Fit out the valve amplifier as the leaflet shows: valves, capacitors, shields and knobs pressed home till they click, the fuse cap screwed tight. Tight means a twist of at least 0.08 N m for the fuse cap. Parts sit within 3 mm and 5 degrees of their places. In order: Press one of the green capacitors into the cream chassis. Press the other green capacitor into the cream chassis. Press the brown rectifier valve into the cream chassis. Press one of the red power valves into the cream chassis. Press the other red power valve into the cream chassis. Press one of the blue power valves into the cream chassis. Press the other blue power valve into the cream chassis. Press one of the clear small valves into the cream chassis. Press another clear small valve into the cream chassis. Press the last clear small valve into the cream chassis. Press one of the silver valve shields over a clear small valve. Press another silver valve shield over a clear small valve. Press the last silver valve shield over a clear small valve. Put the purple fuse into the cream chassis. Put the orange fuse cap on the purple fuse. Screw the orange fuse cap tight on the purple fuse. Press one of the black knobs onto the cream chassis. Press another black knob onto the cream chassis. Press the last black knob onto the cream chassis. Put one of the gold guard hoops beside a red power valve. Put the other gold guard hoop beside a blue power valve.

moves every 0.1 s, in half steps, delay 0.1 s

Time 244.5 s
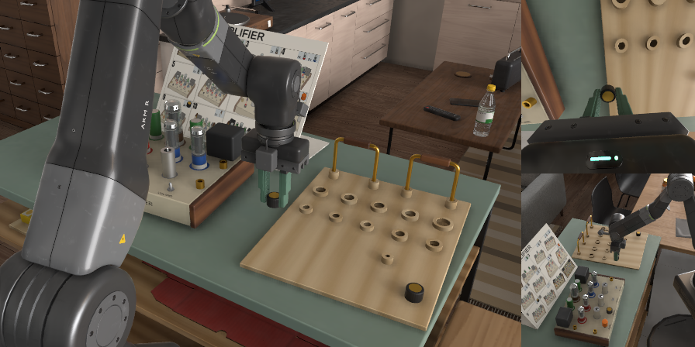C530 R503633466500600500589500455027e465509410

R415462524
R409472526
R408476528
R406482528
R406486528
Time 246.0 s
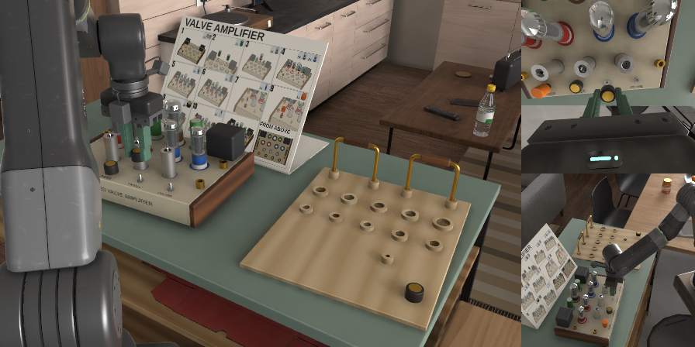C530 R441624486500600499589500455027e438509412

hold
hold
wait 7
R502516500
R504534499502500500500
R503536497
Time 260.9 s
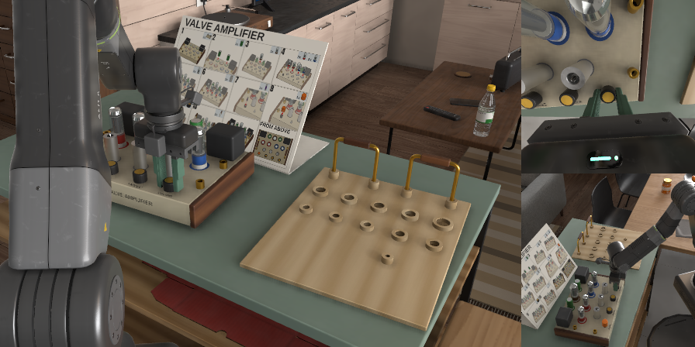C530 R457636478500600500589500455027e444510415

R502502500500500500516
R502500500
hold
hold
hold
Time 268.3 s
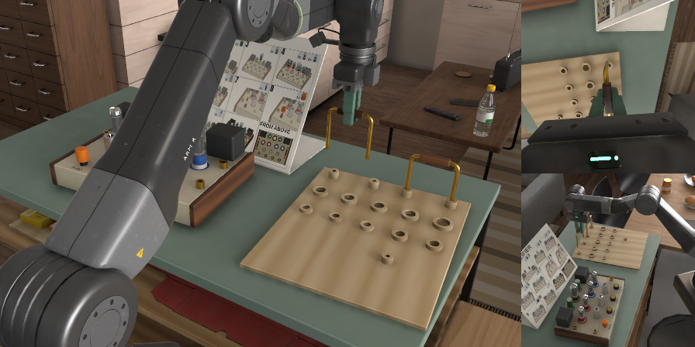C530 R543610507500600501553499585014e486535434

R416444508500528500500
R406446510500530500500
R401452509500530500500
R399460509500530500500
R398464510500530500500
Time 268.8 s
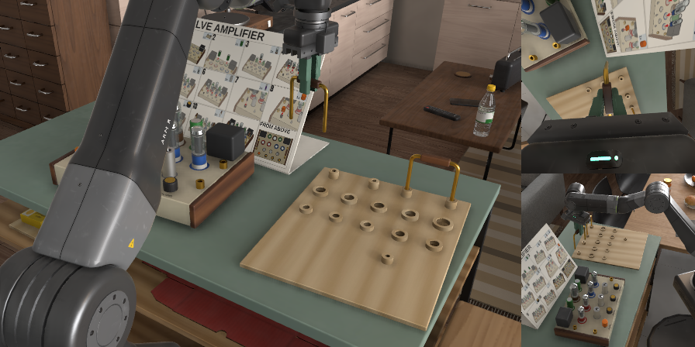C530 R522597510500600501572499569014e474526431

R396468510499530502500
R396470510500532502500
R396474512500532500500
R394476513500530500500
R394480513500530502500
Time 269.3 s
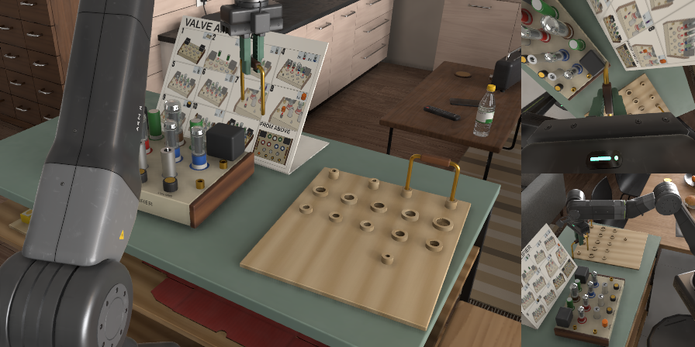C530 R493589513500600500590499545014e460520427

R394480511500530502500
R394480511500530500500
R394484511500530500500
R394488511500532502500
R394490513500532502500
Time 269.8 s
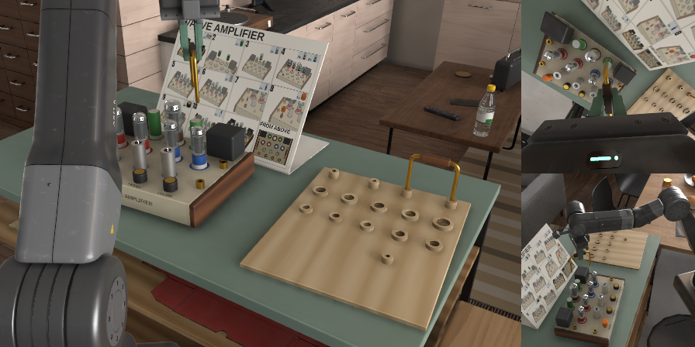C530 R464585517500600500599500517014e447518426

R394494513500530500500
R396502510500530500500
R396506510500530502500
R402512511500528502500
R410520511502528500500
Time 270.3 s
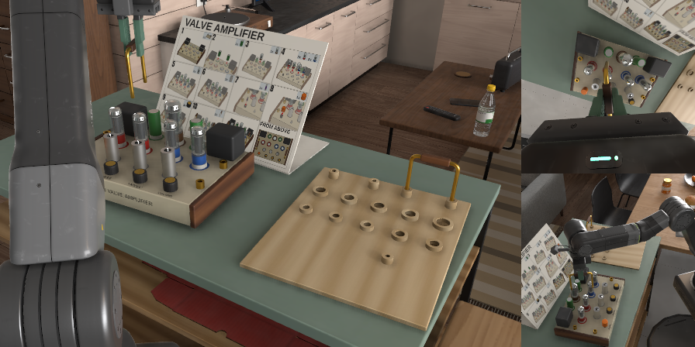C530 R435584521500600500599500487014e435521429

R422528508502526500500
R432534506500522502500
R444542505500520502500
R458550504500520500500
R469556501500518500500
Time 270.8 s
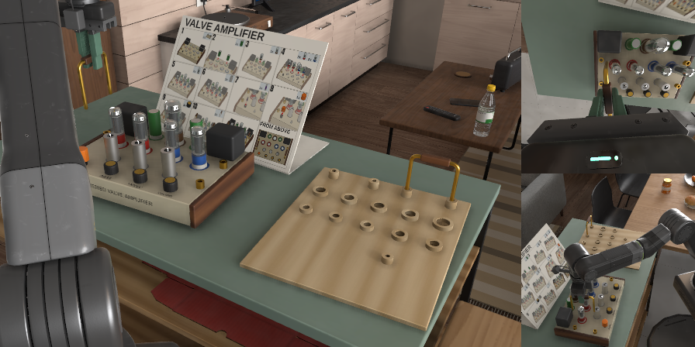C530 R412595524500600500593500463014e423527433

R482556500500514502500
R492544500500508502500
R498532499
R500516498
hold
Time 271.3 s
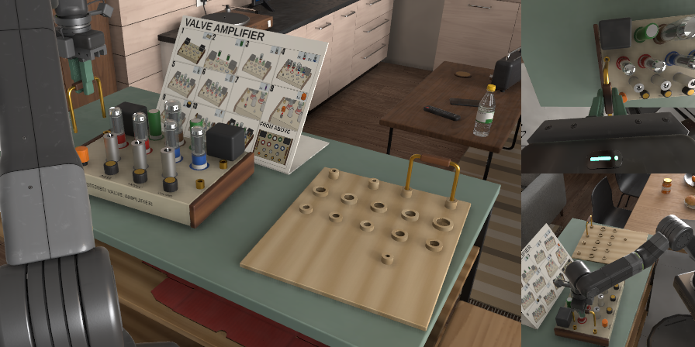C530 R408607525500600500589500455014e422530435

hold
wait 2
R506498499
R508498498
hold
hold
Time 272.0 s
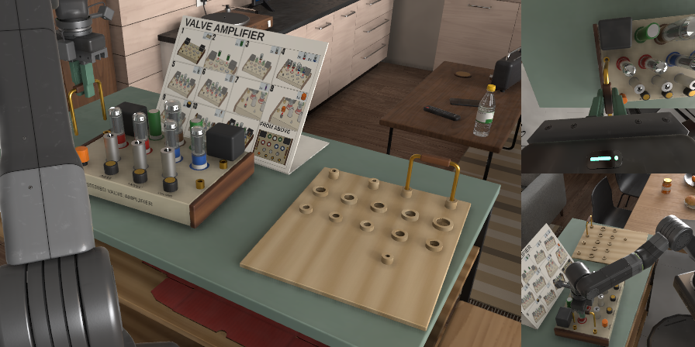C530 R409607525500600500589500455014e422529435

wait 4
R501516498
R500534500502500500500
R500538500
R501530498
R503522497
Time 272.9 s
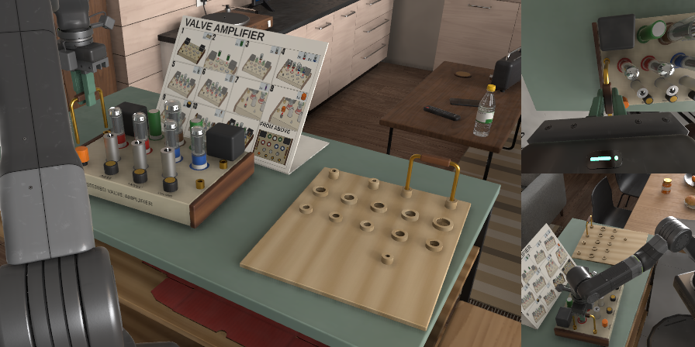C530 R408614525500600501589500455014e421531436

R501518498
R503516497
R502514500
hold
R501502498
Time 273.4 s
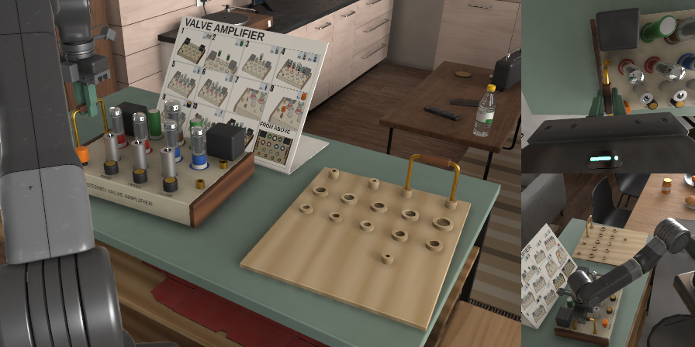C530 R408619525500600500589500455014e421532437

hold
hold
R501498498
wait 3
R502498500500500500510
R502498500500500500505
hold
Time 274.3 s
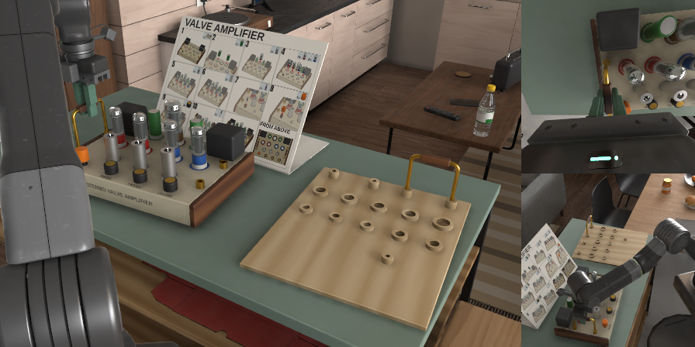C530 R408618525500600500589500455023e421532437

hold
hold
hold
R503494497
R503478497
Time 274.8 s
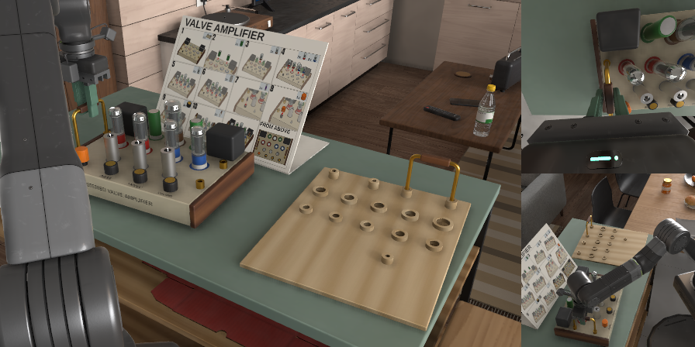C530 R408618525500600501589500455019e421532437

R503462497
R503454497
R513456495
R537466491500496500500
R562478485500488500516
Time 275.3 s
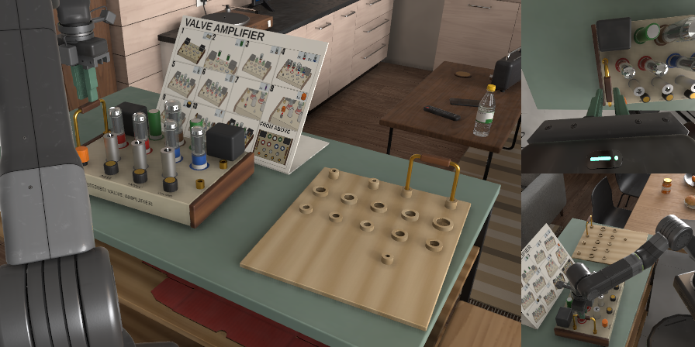C530 R410608525500600501589500455019e422529435

R586488480500480500500
R602492478500476500500
R607496477500474500500
R607500477498472500500
R606502477500472500500
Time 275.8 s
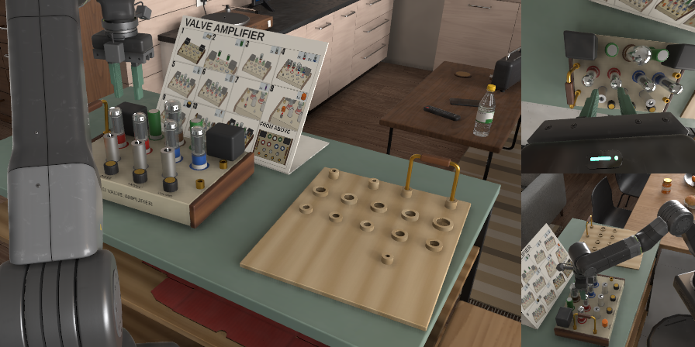C530 R435606519500600501597500475035e433522430

R605504475500474500500
R605504475500474498500
R606504477500472498500
R606504477500472500500
R605504475500474500500
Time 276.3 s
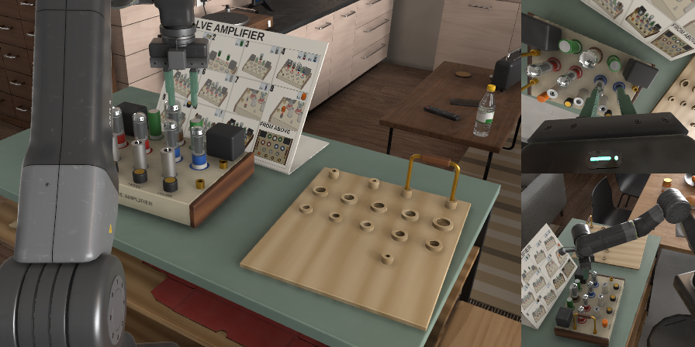C530 R464608513500600500600500501035e446519427

R605504475500474498500
R606504477500472498500
R606506477500472500500
R605506475500474500500
R603504476500474500500
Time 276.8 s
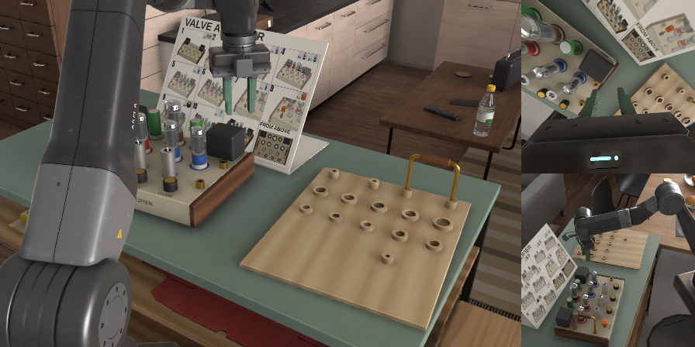C530 R493609507499600500596500527035e459519426

R603504476500472498500
R604506477500472498500
R604506477500474500500
R605504475502474500500
R603506476501472498500
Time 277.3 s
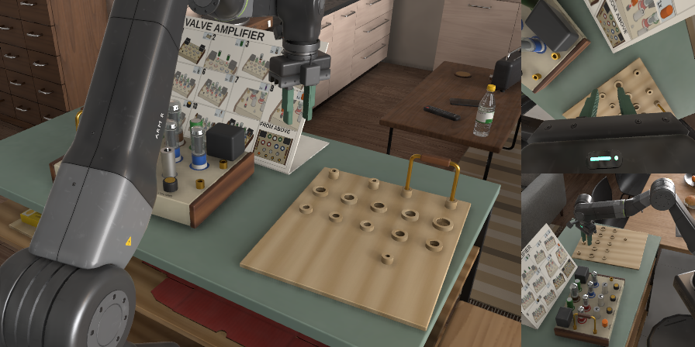C530 R522611501499600500586500551035e473522427

R603506476500472498500
R603508476500474500500
R603508476500474500500
R601506476500472498500
R601508476500472498500
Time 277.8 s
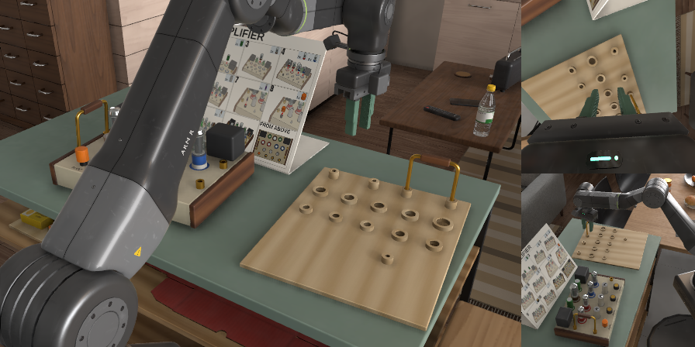C530 R551613494499600500570500571035e489530428

R602510478502474500500
R602512478502474500500
R593512478500476498500
R579512479500482498500
R562512483500488500500
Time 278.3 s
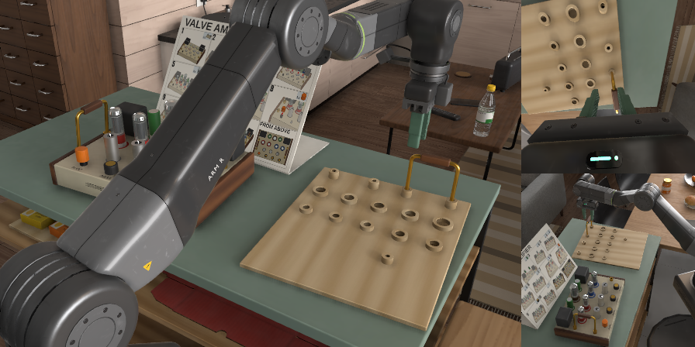C530 R578617489500600500551500586035e506545430

R540512488
R523512493
hold
R500500498
hold
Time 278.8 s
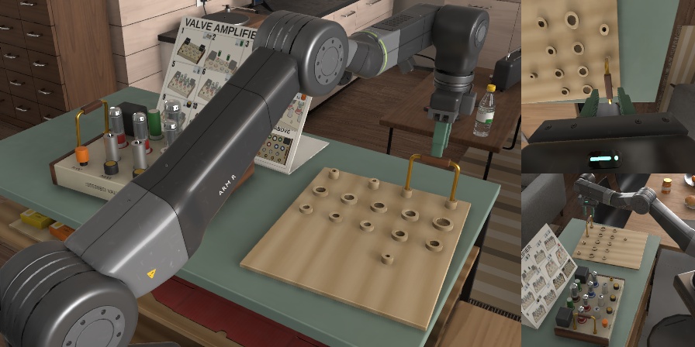C530 R587620487500600500547500588035e513555431

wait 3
R496498499
R493498497
hold
hold
R498498499
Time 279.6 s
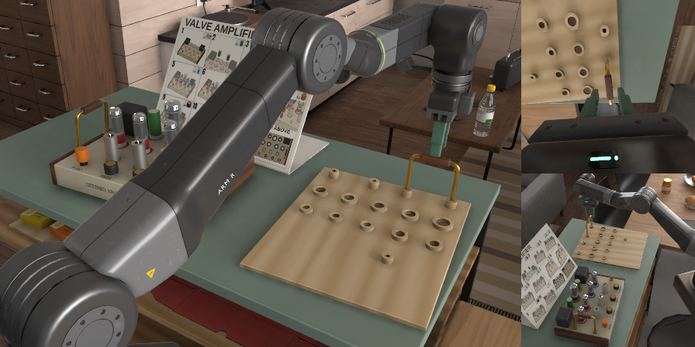C530 R586620487500600500548500588035e512554431

hold
R498506499
R498518500500498500500
R498532500
R500538500
R500534498
R497524497
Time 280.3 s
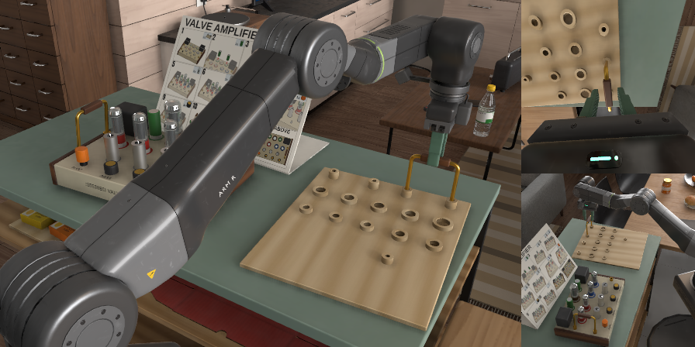C530 R586626487500600500547500588035e513556432

R498512499
R498504499
hold
R500498498502500500466
hold
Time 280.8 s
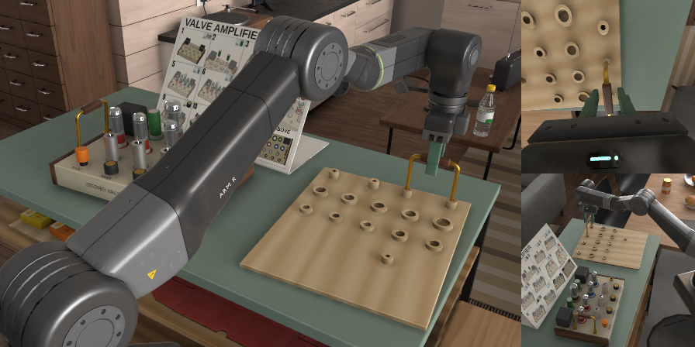C530 R586630487500600500547500588035e513557432

hold
hold
R497496497
hold
hold
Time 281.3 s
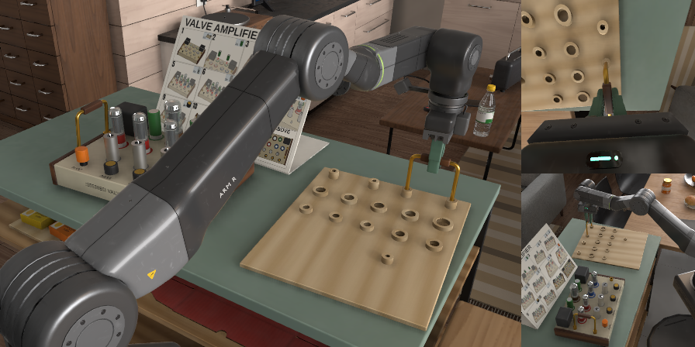C530 R586630487500600501547500588014e513556432

hold
R498480499
R493460497
R477452499500504498500
R456456498500510500500
R436460499500522500500
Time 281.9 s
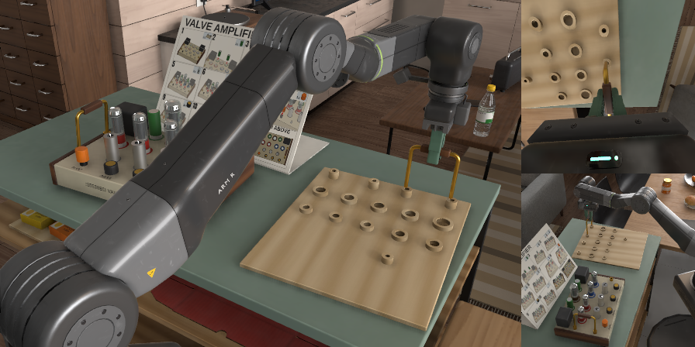C530 R584624487500600501548499588014e511552431

R424466500500532500500
R416472499498534500500
R416476499498536500500
R414478500500536500500
R414480500500536500500
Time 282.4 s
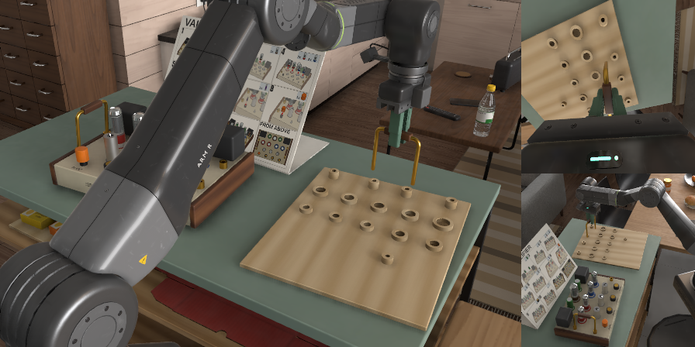C530 R564616488501600500570500571014e498535427

R414480500500536502500
R414482500500536502500
R414484500500536500500
R414484500500536500500
R414484500500536500500
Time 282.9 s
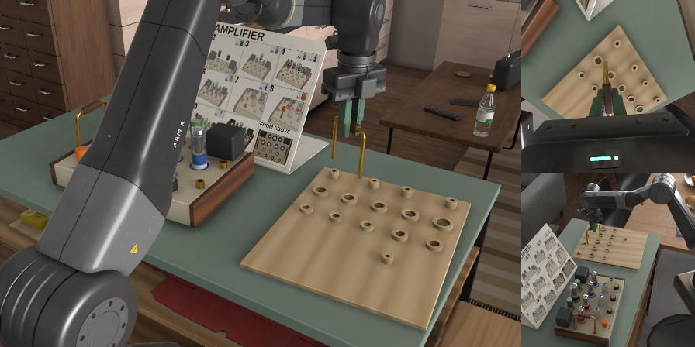C530 R541612488500600500590500543014e483522422

R414484500500536500500
R414486500500536500500
R414486500500536502500
R413486498500536502500
R413488498500536500500
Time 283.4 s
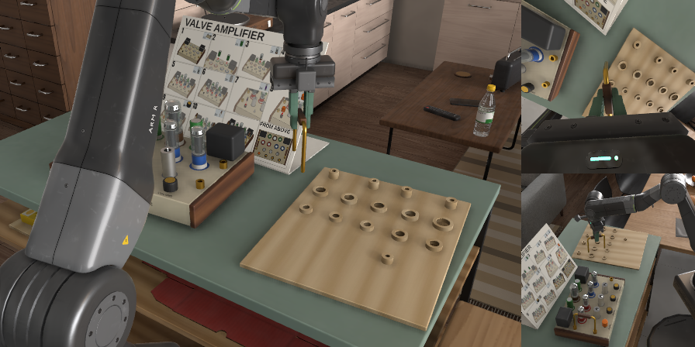C530 R517608489500600500600500509014e470514417

R414488500500536500500
R414490502500536500500
R414492500500536502500
R416492499500536502500
R422496500500534500500
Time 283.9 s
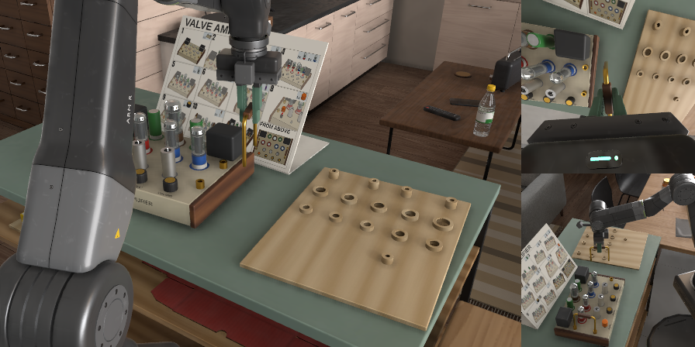C530 R493606490500600500597500475014e459509412

R430500500500530500500
R449506500500518502500
R469510499
R485508497
hold
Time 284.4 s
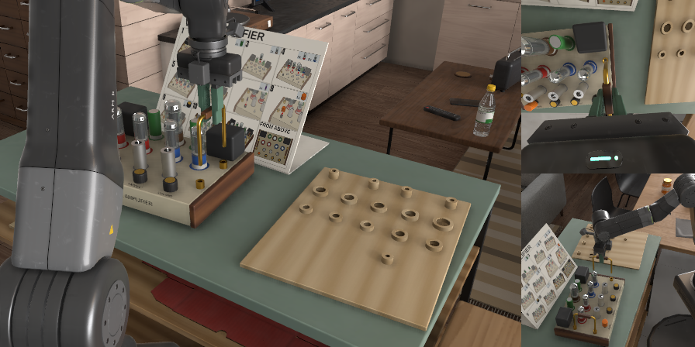C530 R477607490500600500589500455014e452508411

R501498498
hold
hold
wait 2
R503500497
hold
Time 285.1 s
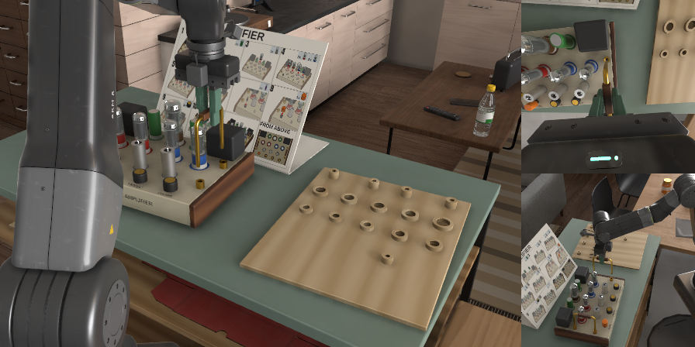C530 R476607490500600500589500455014e452508411

hold
hold
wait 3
R500516500
R498532500
R498536500
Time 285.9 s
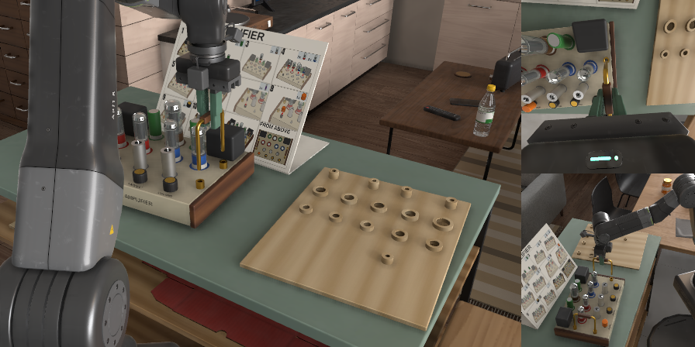C530 R477610490500600500589500455014e452508411

R500528498501500498500
R501522498
R501518498
R501516498
R500512498
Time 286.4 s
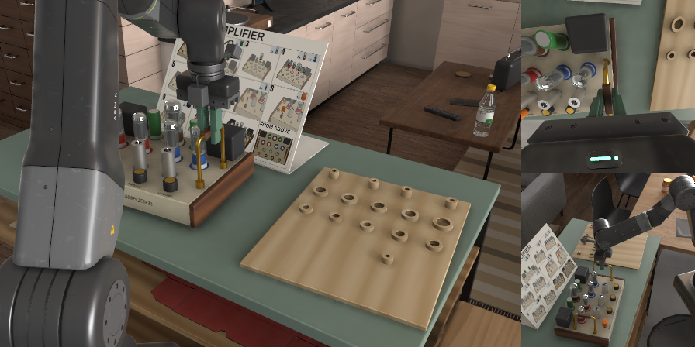C530 R477618490501600500589499455014e452510415

R500506498
hold
hold
R500502498500500500510
R500502498500500500505
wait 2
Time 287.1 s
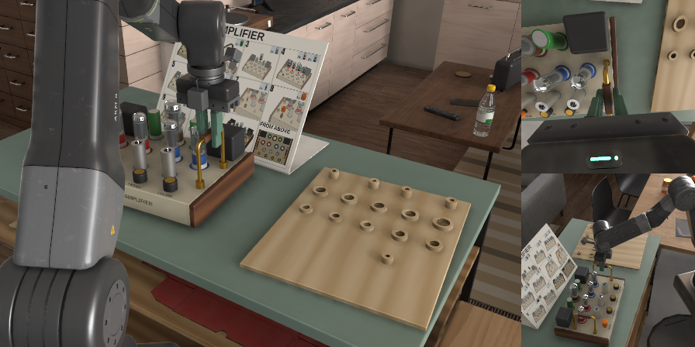C530 R476619490501600500589499455024e452511416

R501488498
R501470498
R500456498
R498448499
R487444505
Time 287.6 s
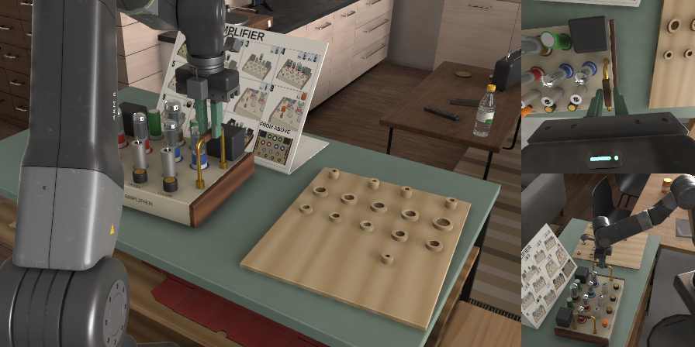C530 R476612490501600500589500455019e452509413

R467444516
R443446528500500500540
R425446538500500500540
R418450542500500502540
R416456543500500502540
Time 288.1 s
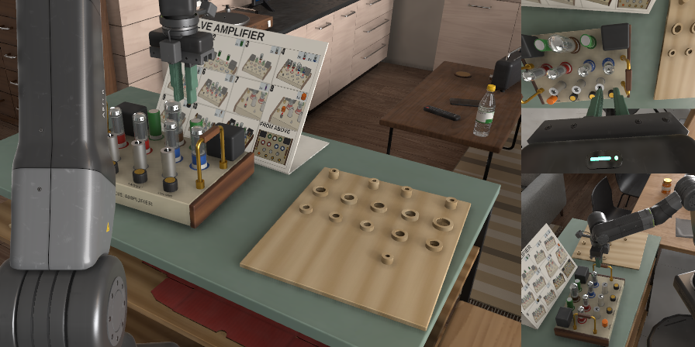C530 R462597498501600500589499455019e447508411

R419464540500500500540
R428474536500500500540
R446488525500500502540
R469504516500500502531
R485510508
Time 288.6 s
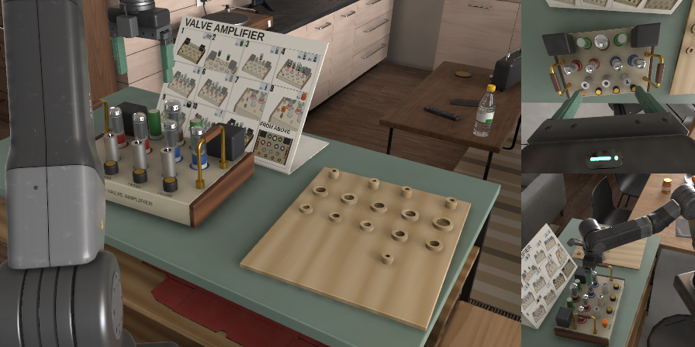C530 R444591507500600500589500455109e440511417

hold
hold
hold
hold
hold
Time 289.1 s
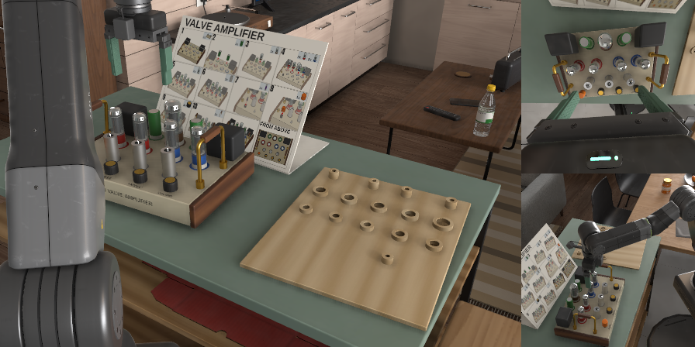C530 R443592508500600500589500455110e439512418

R487504505
R470510513500500500460
R450516522500500500460
R435518530500500500460
R426522534
R422526537500500500460
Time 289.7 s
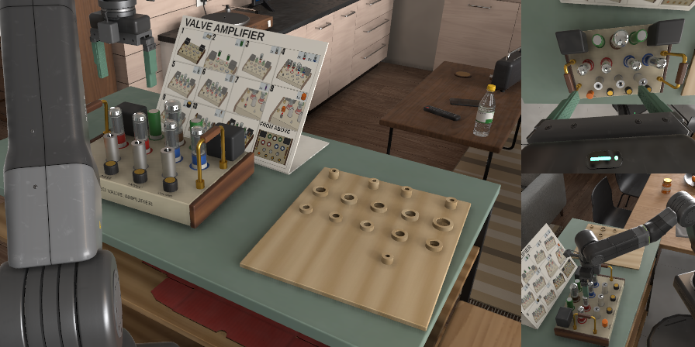C530 R432595513500600500589500455107e434516423

R422528535502500500467
R428528534
R442528526
R458530520500500502500
R476526512
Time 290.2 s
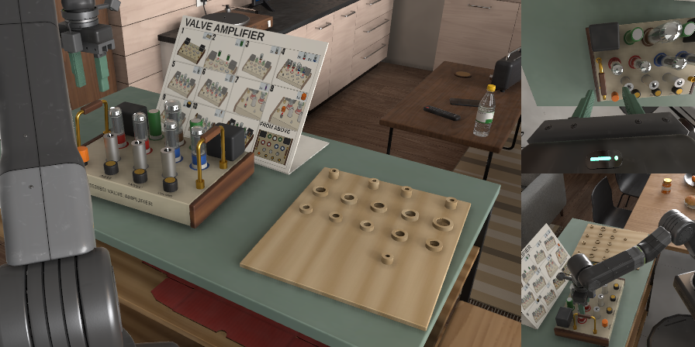C530 R411604524501600500589499455052e422528434

R489520505
R496510499
hold
hold
R504498499
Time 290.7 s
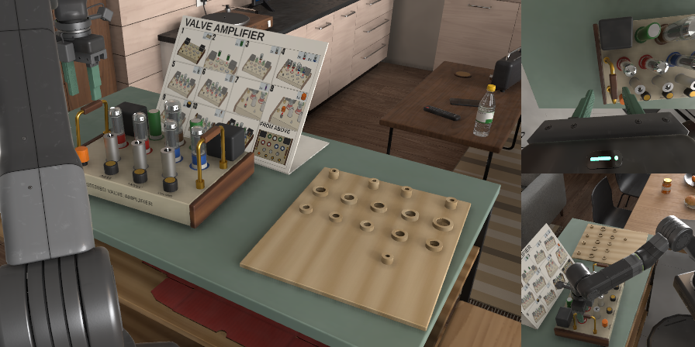C530 R408608525500600500589500455052e421530435

hold
hold
hold
R504498499
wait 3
R503512497
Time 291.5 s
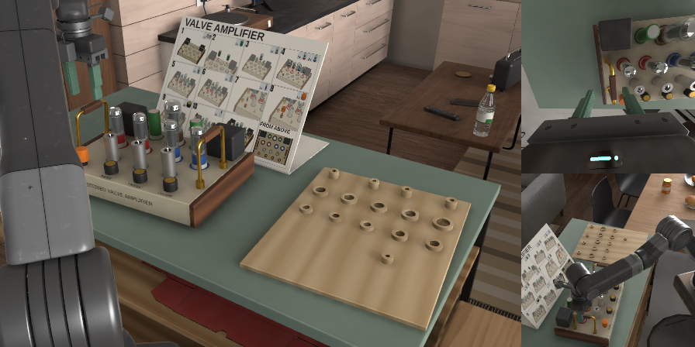C530 R408608525500600500589500455052e422530435

R503526497
R501538498
R501540496
R501532498
R503522497
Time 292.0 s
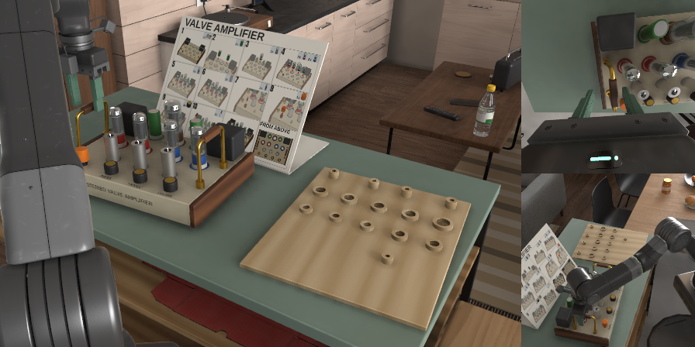C530 R408615525500600500589500455052e421531436

R503510497
hold
hold
R502498500500500500460
R502498500500500500460
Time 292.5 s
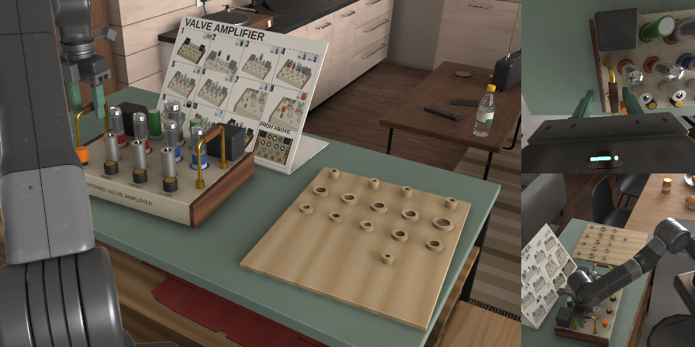C530 R409618525500600500589500455052e421532437

R501500498500500500460
R501498498500500500460
R501498498500500500474
hold
hold
